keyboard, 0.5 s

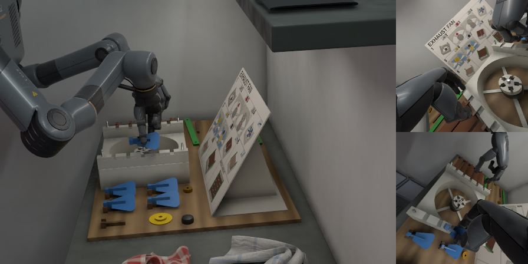R -176 589 1501, -3 95 -31, 10 32 94, 5, tips 17 27 124, 24 48 124, 6 49 123, -14 43 56. L -177 581 1738, 1 100 0, -98 1 19, 43, tips 17 -17 124, 26 -77 125, 6 -77 124, -13 -40 67. Base. Camera 741, -2 36 93, 100 5 0

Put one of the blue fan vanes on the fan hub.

R> d31 f35 w105 k5 e5 j1 x5
